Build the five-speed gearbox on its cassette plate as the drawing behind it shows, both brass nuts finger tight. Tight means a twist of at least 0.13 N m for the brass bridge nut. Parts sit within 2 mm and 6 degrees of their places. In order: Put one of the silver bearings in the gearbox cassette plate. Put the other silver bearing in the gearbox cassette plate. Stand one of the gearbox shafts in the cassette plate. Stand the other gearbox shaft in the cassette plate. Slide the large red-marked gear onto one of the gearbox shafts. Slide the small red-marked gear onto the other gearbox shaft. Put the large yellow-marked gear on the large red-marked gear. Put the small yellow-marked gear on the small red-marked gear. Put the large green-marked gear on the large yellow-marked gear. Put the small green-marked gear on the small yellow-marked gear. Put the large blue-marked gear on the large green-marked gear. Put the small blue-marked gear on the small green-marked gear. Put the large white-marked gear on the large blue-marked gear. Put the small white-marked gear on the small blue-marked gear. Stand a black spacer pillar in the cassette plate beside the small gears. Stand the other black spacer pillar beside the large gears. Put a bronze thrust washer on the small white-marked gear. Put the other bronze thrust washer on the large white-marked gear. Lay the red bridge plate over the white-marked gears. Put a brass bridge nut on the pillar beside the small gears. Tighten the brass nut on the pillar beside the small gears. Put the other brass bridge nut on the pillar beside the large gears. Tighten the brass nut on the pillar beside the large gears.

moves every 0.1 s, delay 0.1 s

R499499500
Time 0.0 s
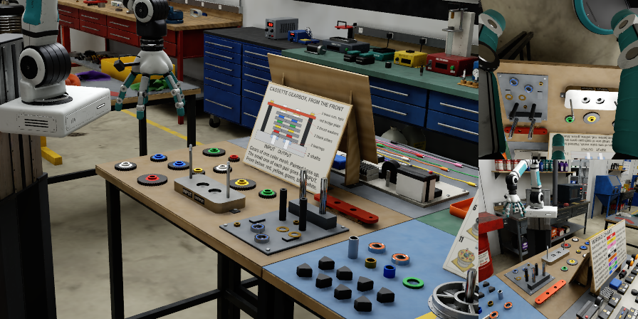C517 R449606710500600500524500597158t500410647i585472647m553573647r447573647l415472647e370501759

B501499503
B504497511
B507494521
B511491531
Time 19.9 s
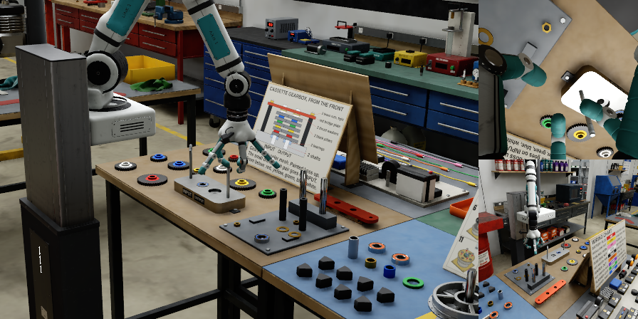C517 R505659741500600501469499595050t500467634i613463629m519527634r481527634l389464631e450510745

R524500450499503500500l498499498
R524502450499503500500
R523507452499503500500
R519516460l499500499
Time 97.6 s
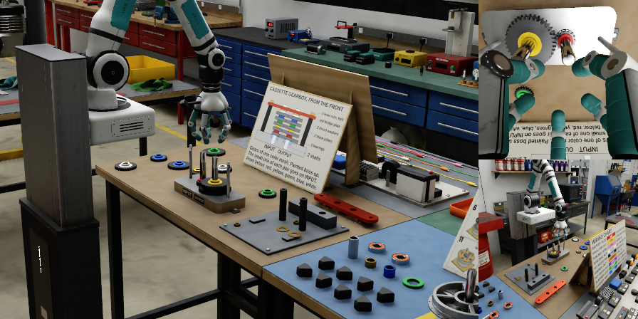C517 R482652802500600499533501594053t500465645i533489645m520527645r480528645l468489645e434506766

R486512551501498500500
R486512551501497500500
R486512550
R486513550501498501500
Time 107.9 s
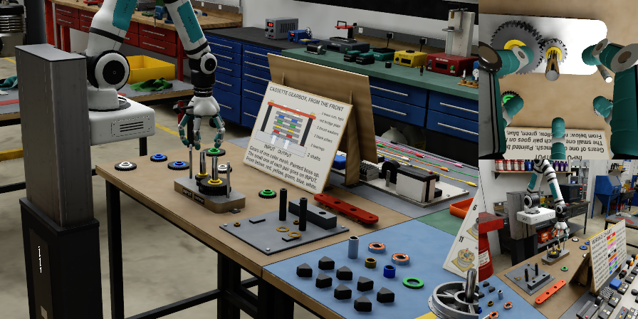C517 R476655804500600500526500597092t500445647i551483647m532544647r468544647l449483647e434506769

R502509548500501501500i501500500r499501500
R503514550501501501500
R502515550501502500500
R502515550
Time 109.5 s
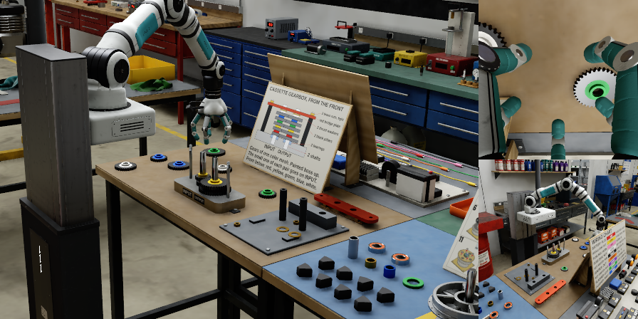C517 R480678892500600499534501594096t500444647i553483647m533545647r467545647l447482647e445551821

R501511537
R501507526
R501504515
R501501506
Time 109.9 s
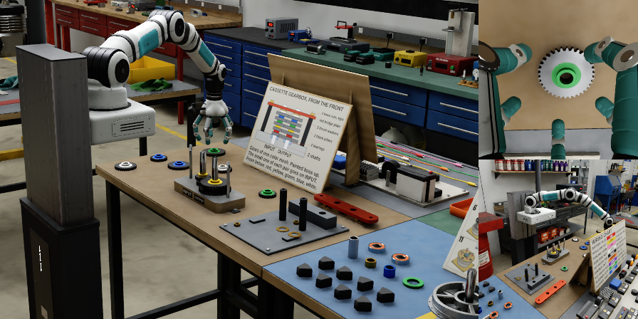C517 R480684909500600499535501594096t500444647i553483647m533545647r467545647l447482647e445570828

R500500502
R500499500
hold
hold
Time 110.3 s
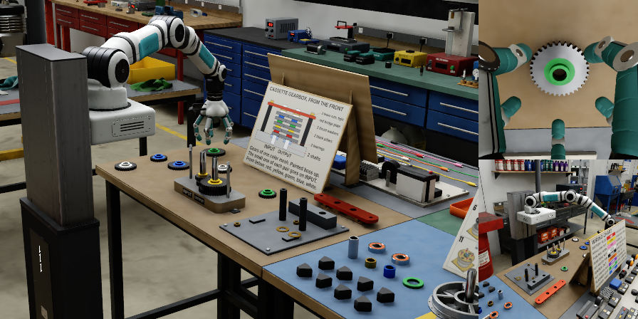C517 R481685911500600499535501594096t500444647i553483647m533545647r467545647l447482647e445573829

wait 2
R499507499
R499515499
R499521499
R499523499
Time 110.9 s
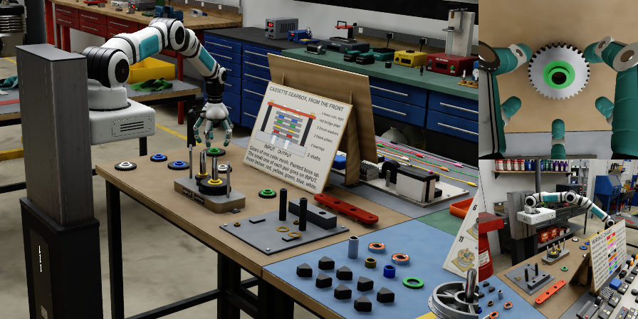C517 R481688911500600499535501594096t500444647i553483647m533545647r467545647l447482647e445576829

R499520498
R500513498
R500506498
hold
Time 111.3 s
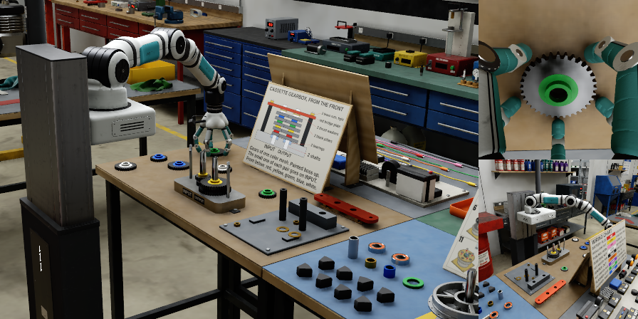C517 R480697912500600499535501594096t500444647i553483647m533545647r467545647l447482647e445583830

R499501498500501500500
Rm500501500
Rl499500499
Rt500502500i498501500m499499500r501499500l501501500
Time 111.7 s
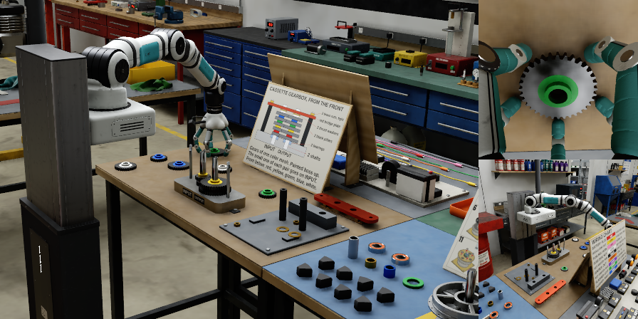C517 R480697912500600500535500594096t500444647i553482647m533545647r467545647l446482647e445584830

Rt500505500i495502500m497496500r503496500l505502500
Rt500505500
Rt500505500i495502500m497496500r503496500l505501500
Rt500505500i495502500m497496500r503496500l505502500
Rt500505500i495502500m497496500r503496500l505502500
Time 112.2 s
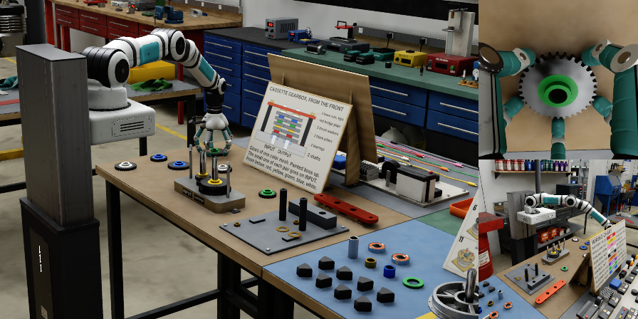C517 R481697912500600500535500594087t500449647i549484647m531541647r469542647l451484647e445584830

Rt500499500i495502500m497496500r503496500l505502500
Rt500499500i495502500m497496500r503496500l505501500
Ri499500500m499499500r503496500l501500500
Rr501499500
Rt500511498i485505497m491488497r509488497l515505497
Rt500522494i471509490m482476490r517476490l529509490
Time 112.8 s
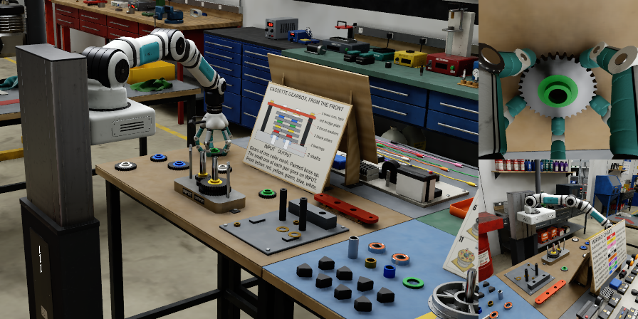C517 R481697912500600500535500594079t500451647i546485647m528538647r472538647l454485647e445584830

Rt500529490i461513483m476468483r523468483l539513483
Rl538512483
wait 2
R500489497
R500477495
R501464487
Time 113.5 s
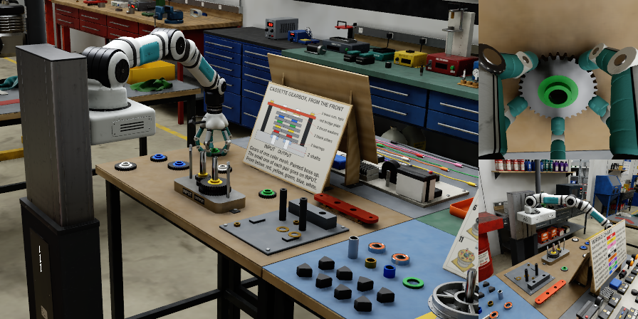C517 R480696911500600499535501594076t500453646i545486646m527537646r473537646l456486646e445582830

R500458475
R501462463
R502472455
R502480451
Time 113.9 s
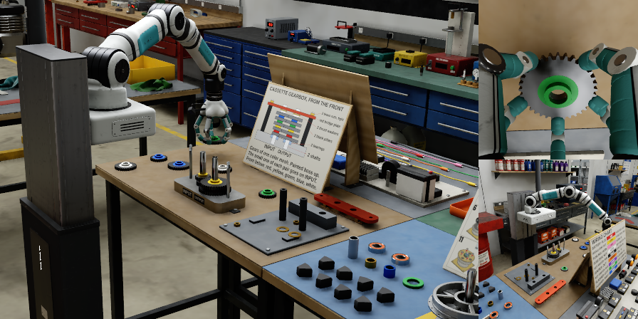C517 R481681902500600500535500594076t500453646i545486646m527537646r473537646l456486646e445560825

R502483449t500526491r524470484
R502484448
R502485448
R502485449
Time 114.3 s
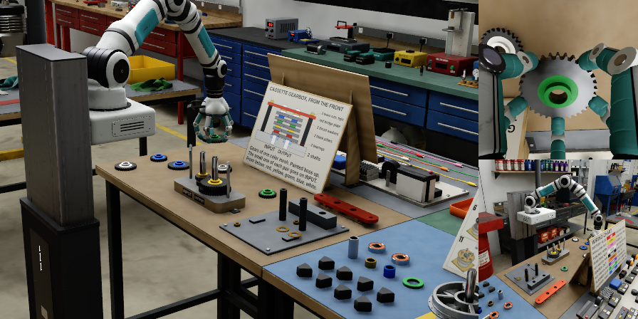C517 R482674880500600500535500594076t500453646i545486646m527537646r473537646l456486646e446541814

R503485449
R503485448
R502485448
R502485448
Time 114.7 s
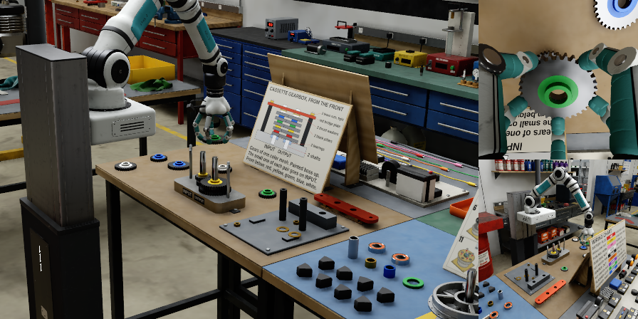C517 R483669858500600500535500594076t500453646i545486646m527537646r473537646l456486646e446528802

R502485449
R502485449
R502486449
R502486448
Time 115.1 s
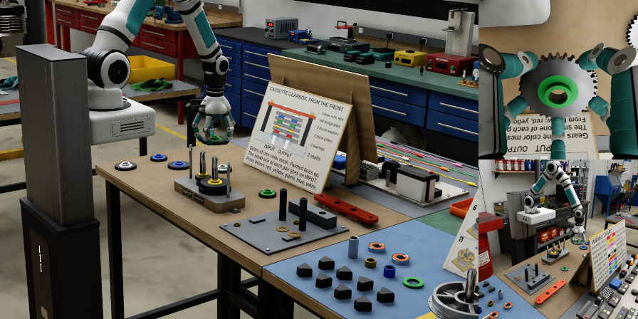C517 R484663836500600500535500594076t500453646i545486646m527537646r473537646l456486646e444518789

R502485448
R502485449
R502486449
R503486448
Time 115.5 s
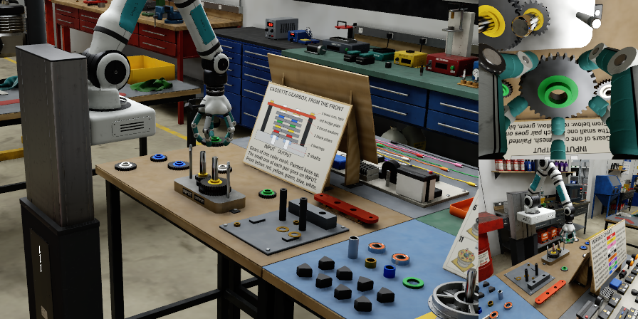C517 R485657813500600500535500594076t500453646i545486646m527537646r473537646l456486646e441511776

R503486449m478468484l537511484
R502492454
R501499462
R501507476
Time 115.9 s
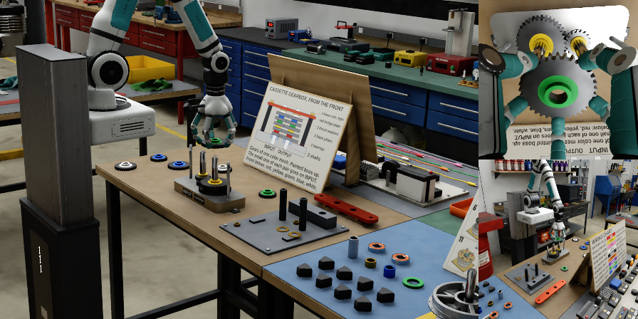C517 R486653792500600500535500594076t500453646i545486646m527537646r473537646l456486646e436506764

R501511488
R501509495
R500504498
hold
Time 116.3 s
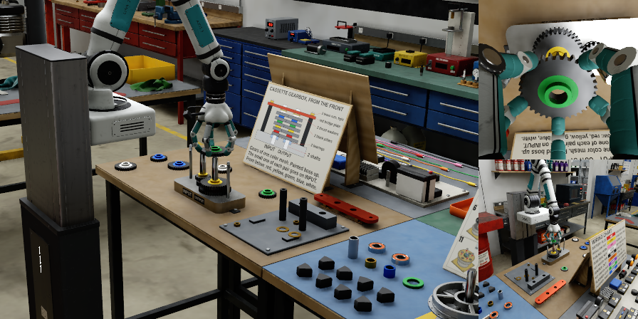C517 R487657785500600500535500594076t500453646i545486646m527537646r473537646l456486646e440507763

hold
hold
R500504499
R500510499
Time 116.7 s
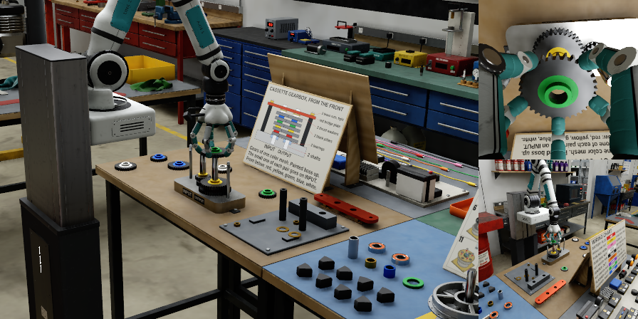C517 R486658785500600500535500594076t500453646i545486646m527537646r473537646l456486646e440507763

R500514499
R500517499
R499526499
R499534499
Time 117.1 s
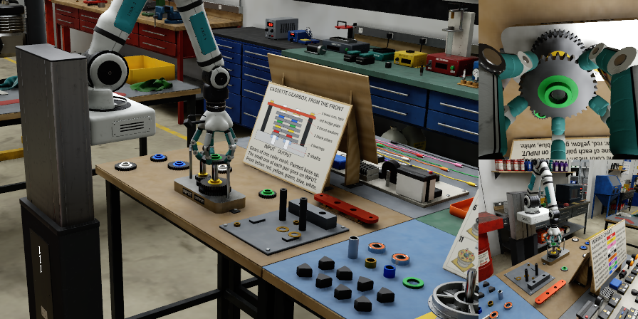C517 R487664785500600500535501594076t500453646i545486646m527537646r473537646l456486646e446510766

R500531499
R500523499
R499511499m478468483r524471484
hold
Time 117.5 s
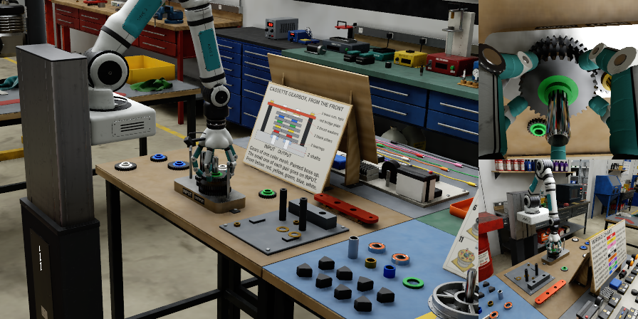C517 R487678785499600499535501594076t500453646i545486646m527537646r473537646l456486646e458519772

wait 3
R499500499t500514496i480507494m488483494r513484494l520506494
Rt500501500i499500500m500500501r500500501l501500500
Rt500499500i501500500m500501500r500501500l499500500
hold
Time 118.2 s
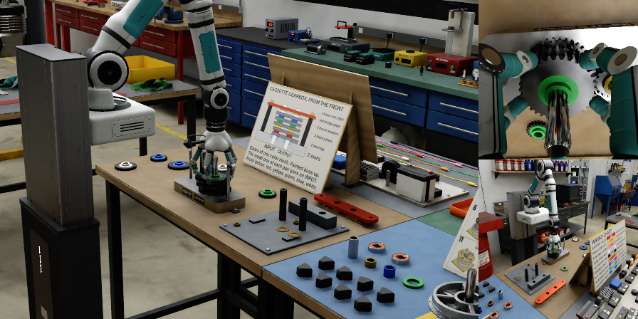C517 R487679785500600500535500594079t500451646i546485646m528538647r473538647l454486646e459519772

Rt500499500m500500499r500500499
Ri501500500l500499500
Rt500496500i504499500m503503500r498503500l496498500
Rt500495500i505498500m504505500r496505500l495498500
Rt500496500i503499500m503504500
Rt500499500m501502500l498499500
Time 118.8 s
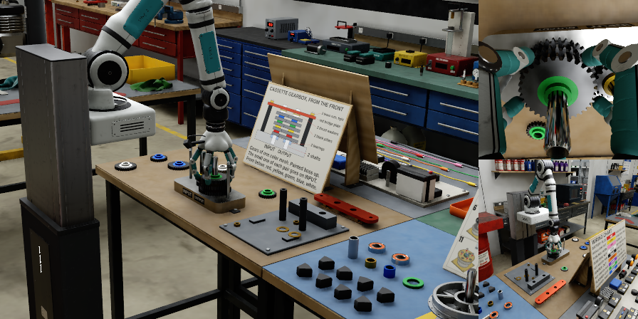C517 R487679785500600500535500593089t500446646i551484646m531542646r470542646l450484646e459519772

Rr499501500
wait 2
R500487499t500503500i497501500m498498500r502497500l503501500
R500473499t500507500i493502500m496495500r504494500l506502500
R499461498t500510500i490503500m494492500r506492500l509503500
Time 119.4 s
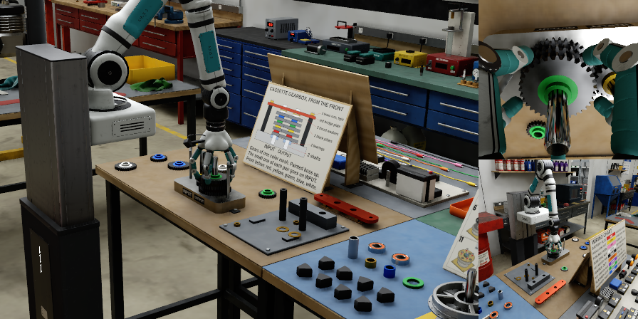C517 R487677785500600500535501594091t500446646i551484646m532543646r469543646l449484646e457518771

R501455499t500501500i499500500m499499500r501499500l501500500
R509460502t500507499i489503498m493491498r507491498l511504498
R518471505500499500500t500501500i499500500m499500500r500499500l501500500
R531488510500498501500t500504501i496501501m498497501r502497501l504501501
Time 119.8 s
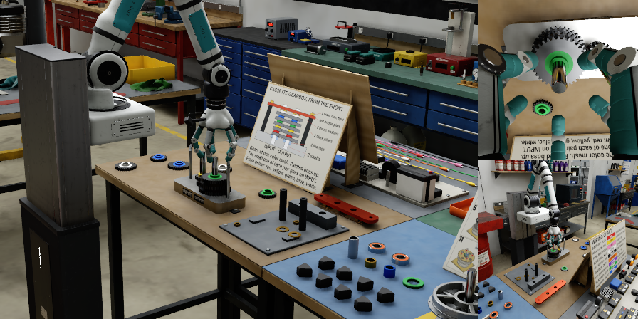C517 R488660786500600500535500594076t500453646i543486646m527537646r473537646l456486646e443508764

R542502513500497501500t500505499i493503499m496494499r504495499l507502499
R548513514500497500500t500516495i478508492m487481493r514482493l522507493
R549518514500497499500t500501500i501500500m500500501r500500501l500501500
R547522514500497499500l494498502
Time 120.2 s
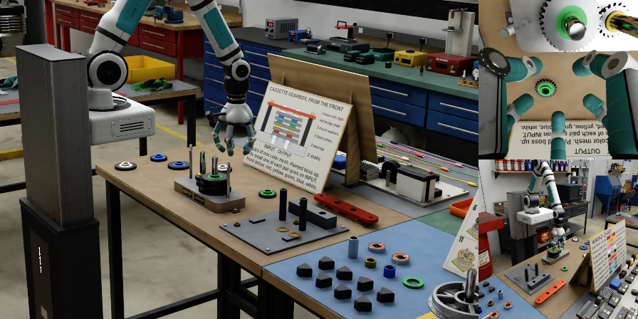C517 R505659791499600500532501595055t500462645i532490644m521528644r479529644l467489645e451513767

R544526514501496500500
R537533512i505498501m503504501r497504501l495498501
R529539508500498499500
R517535504
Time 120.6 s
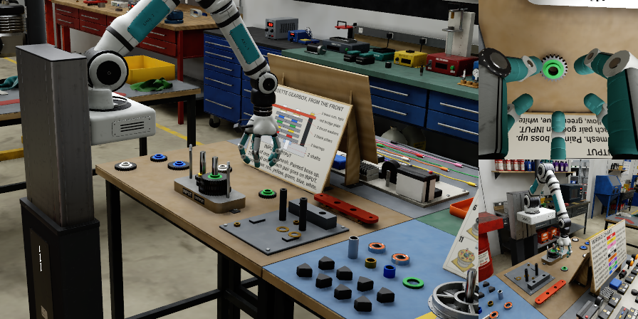C517 R524671797499600500527500596066t500459646i539488646m524533647r476533647l462488646e468527773

R506526501
R500515499
R499508499
hold
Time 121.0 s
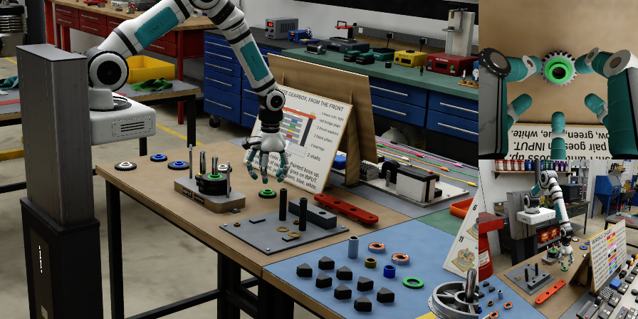C517 R529683799499600499526501597067t500459646i540487646m524533647r476534647l461487646e475537776

hold
hold
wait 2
R499507499500499500500
R499516499
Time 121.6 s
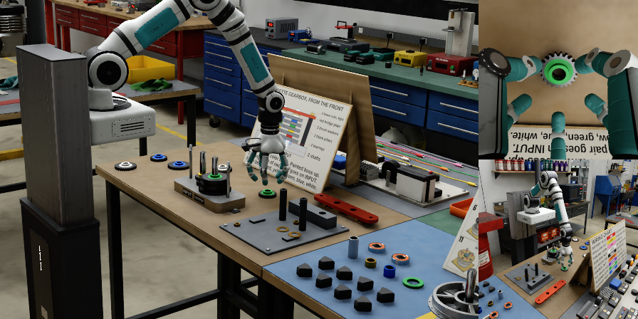C517 R529684799500600500526500597067t500459646i540487646m524533647r476534647l461487646e476537777

R500522499500499500500
R500524500
R499520499
R499514499
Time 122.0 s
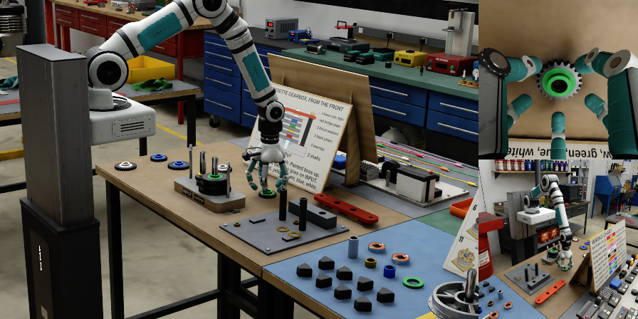C517 R529693799500600499525501597067t500459646i540487646m524533647r476534647l461487646e480544778

R500506499
hold
R499501499
R499501499500500500500
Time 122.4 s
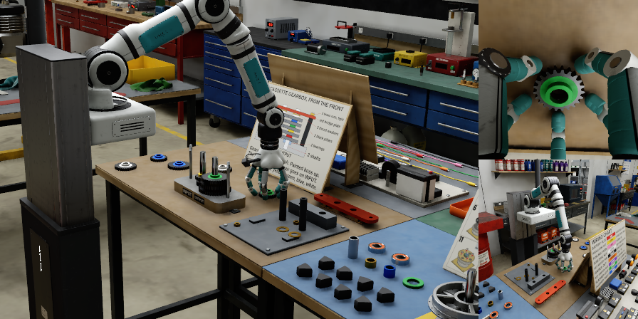C517 R529697799500600500525500597066t500459646i540487646m525533647r476533647l461487646e481546779

Rm499501500
hold
Rt500501500i499500500m498499500r501499500l501500500
Rt500505500i496501500m497497500r503496500l504501500
hold
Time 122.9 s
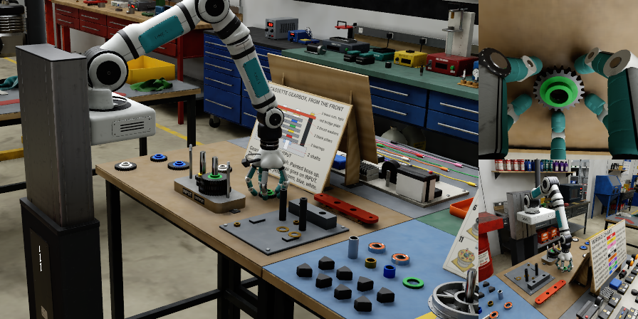C517 R529697799500600500525500597065t500459646i539487646m524533646r476533646l461487646e481546779

Rt500505500i496501500m497496500r503496500l504502500
Rt500505500i496501500m497496500r503496500l504502500
Rt500505500i496501500r503496500l504501500
Rt500499500i496502500m497496500r503496500l504501500
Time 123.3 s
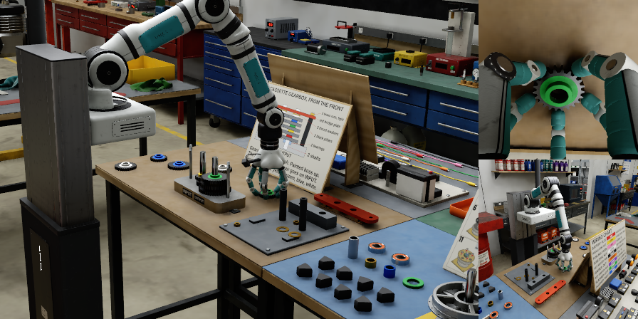C517 R529697799500600500525500597054t500465647i535488646m521529646r479529646l466489646e481546779

Rt500499500i496502500r503496500l504501500
Ri501500500m500501500r501499500l504501500
Ri501500500m500501500r500501500l504501500
Rt500510497i487505495m492489495r508489495l512504495
Rt500520492i473509487m483477487r516478487l525508487
Rt500526486i464512478m478469478r522470478l534511478
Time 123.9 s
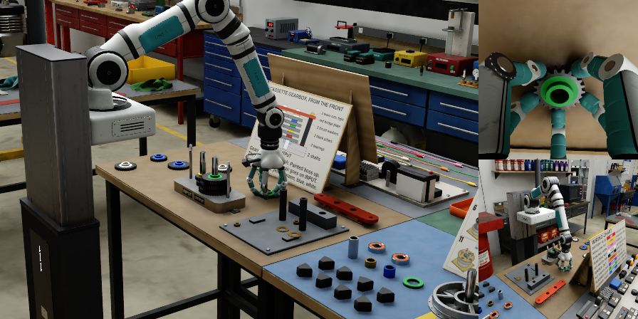C517 R529697799500600500525500597050t500466646i533489646m520527646r481526646l470490646e481546779

Rt500525487i465511479m479471479l533511479
Rr521472479
Rm479471480
hold
R499498499
R499489499
R499477499
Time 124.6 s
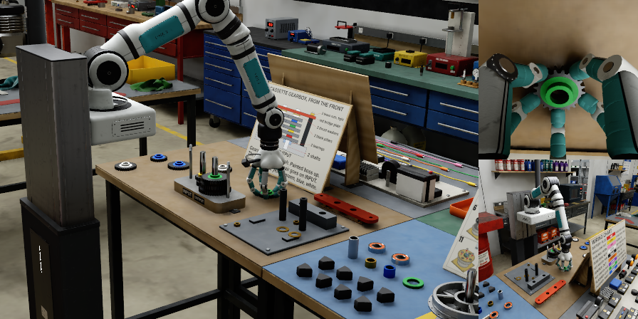C517 R529697799500600500525500597047t500468646i532490646m519526646r482524646l471491645e481546779

R495463499
R488454499
R477453500
R466458500
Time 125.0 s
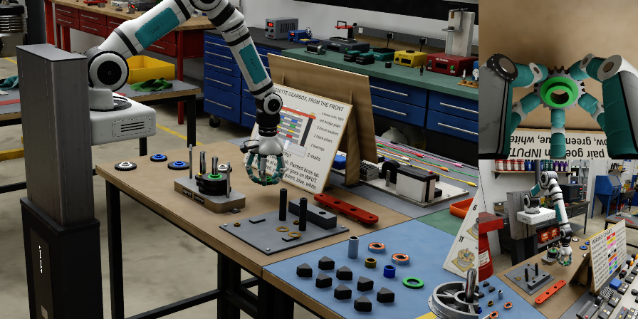C517 R527683799500600500525500597047t500468646i532490646m519526646r482524646l471491645e474535776

R458465500
R453470500
R451473500
R451474500500501501500
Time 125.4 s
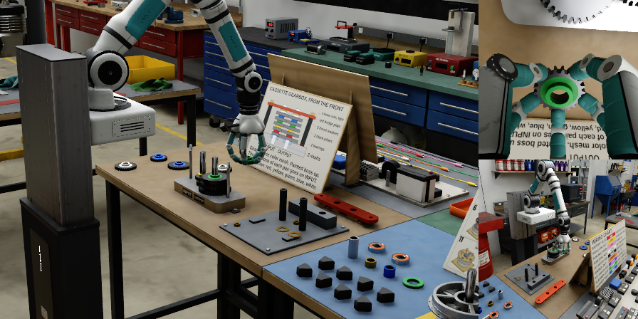C517 R509667799500600500525500597047t500468646i532490646m519526646r482524646l471491645e458519773

R451475499
R452476499
R457482500
R464490500
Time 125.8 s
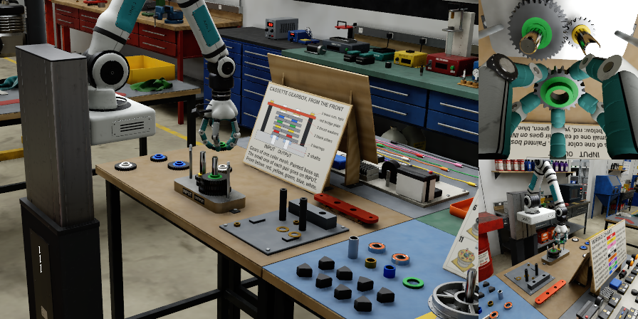C517 R488656799500600500526500597047t500468646i532490646m519526646r482524646l471491645e441508769

R476501499r522473479l532509480
R488509499
R495510499
R498505499
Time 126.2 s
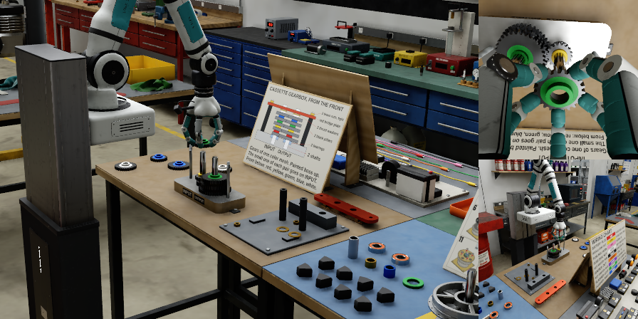C517 R477656799500600500525500597047t500468646i532490646m519526646r482524646l472491645e435506768

R499501499
hold
hold
R500504498500501500500
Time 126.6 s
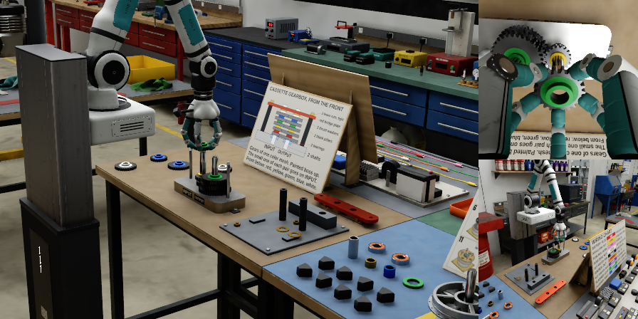C517 R476658800500600500525500597047t500468646i532490646m519526646r482524646l472491645e436507769

R501510497
R501513498
R500515499
R500522499
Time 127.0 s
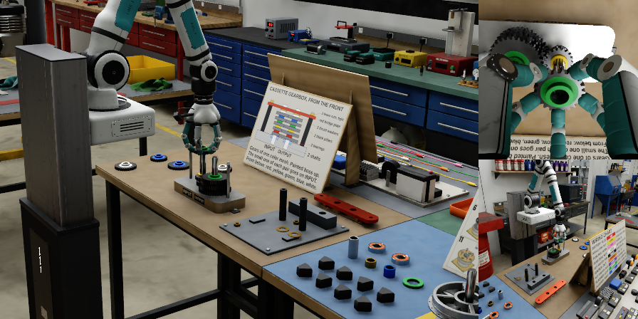C517 R476662799499600499526501596047t500468646i532490646m519526646r482524646l472491645e439509771

R500529499
R500528498
R499522498
R499511499
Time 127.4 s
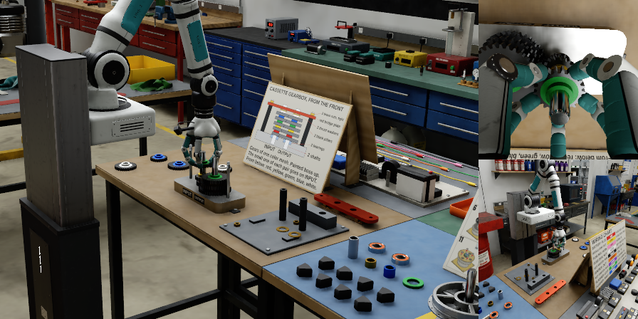C517 R477674799499600499526501596047t500468646i532490646m519526646r482524646l472491645e449515778

hold
hold
hold
R500499498t500518491i473509486m483477486r517479486l525507487
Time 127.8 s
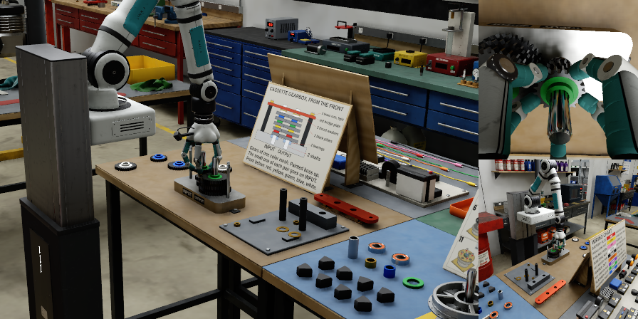C517 R476677799500600500526501596047t500468646i532490646m519526646r482524645l472491645e451517780

Rt500506498i490503497m494492497r506492497l509503497
Rt500499500i500500501m500500501r500500501l500500501
Ri500500499m500500499r499500500l499500500
Rt500499500i500500499m500500499r500500499l499499500
R500500499i500500499m499500499r500500499
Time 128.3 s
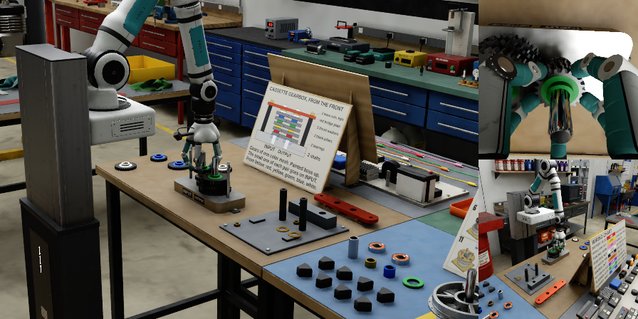C517 R476677799500600499526501596051t500466646i534489647m521528647r481526647l471491646e451517780

Rt500497499i501499499m500501499r498502499l497498500
Rt500498500m501502500l496498500
Ri501500500l495498500
Rm501501500
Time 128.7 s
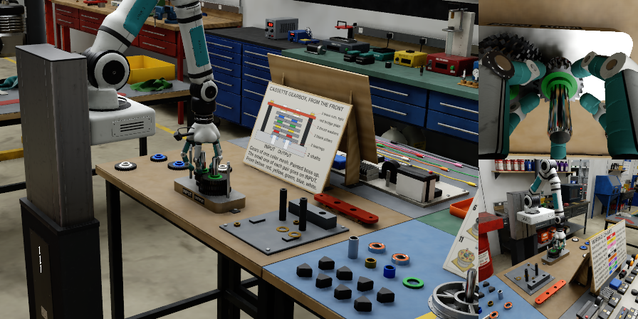C517 R476677799500600499526501596054t500464645i535488645m521529646r480527646l470490645e451517780

Rl496499501
hold
hold
R500489498t500496500i503499500m502503500r497504500l493498501
R500476498t500492501i507498501m504506501r495507501l487496502
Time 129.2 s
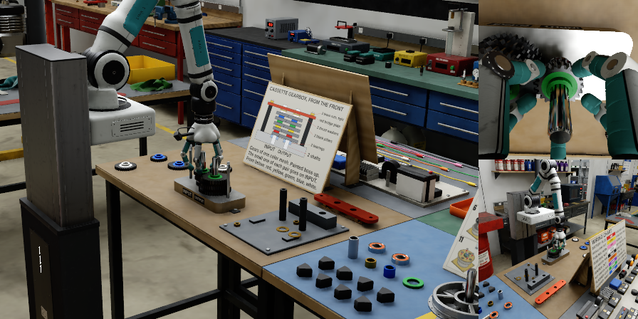C517 R476677799500600499526501596056t500464646i535489646m522530646r479528645l467489645e451517780

R499463499t500489501i510497501m506509501r493510501l488496501
R499457500t500488501i511496501m507510501r492510501l490497501
R497459505t500490500i510496500m507509500r493509500l492497500
R495467513500501500500l495498500
